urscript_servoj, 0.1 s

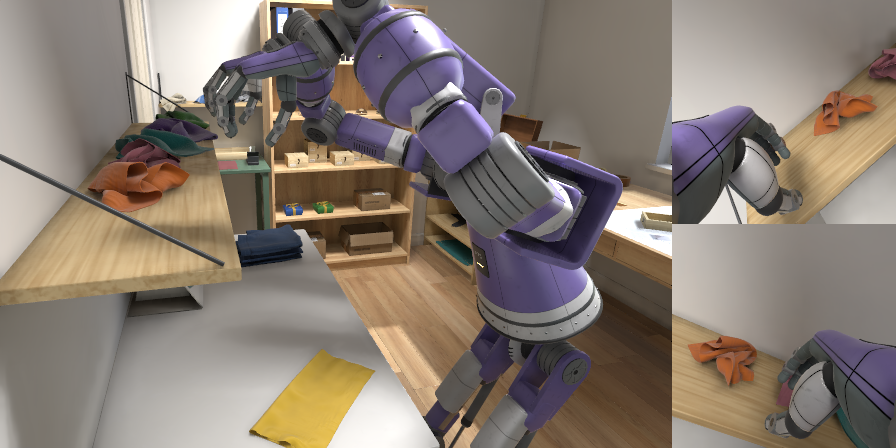R joints 125 36 -52 97 60 -100 57, 559 -134 1346, 30 16 -94, 95 -11 29, 40, tips 15 19 125, 21 75 126, 4 75 125, -13 74 122. L joints 133 42 -60 96 73 -93 40, 542 154 1353, 26 -5 -97, -95 17 -26, 40, tips 15 -20 124, 21 -74 125, 4 -74 125, -12 -75 122. Torso joints 456. Base. Camera 605 846 1460, -25 -91 -33, -97 26 2
servoj([2.1862, 0.6278, -0.9076, 1.7016, 1.0469, -1.7400, 1.0000]) # right
rq_move(148) # right
set_thumb([0.015, 0.019, 0.125]) # right
set_index([0.021, 0.075, 0.126]) # right
set_middle([0.004, 0.075, 0.125]) # right
set_ring([-0.013, 0.074, 0.122]) # right
servoj([2.3173, 0.7274, -1.0421, 1.6675, 1.2718, -1.6309, 0.6987]) # left
rq_move(150) # left
set_thumb([0.015, -0.020, 0.124]) # left
set_index([0.021, -0.074, 0.125]) # left
set_middle([0.004, -0.074, 0.125]) # left
set_ring([-0.012, -0.075, 0.122]) # left
set_torso([0.456])
set_base([0.000, 0.000, 0.0000])

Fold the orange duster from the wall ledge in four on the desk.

servoj([2.1655, 0.6082, -0.9131, 1.7234, 0.9753, -1.7572, 1.1682]) # right
rq_move(149) # left
set_thumb([0.015, -0.019, 0.124]) # left
set_base([0.000, 0.000, 0.0001])
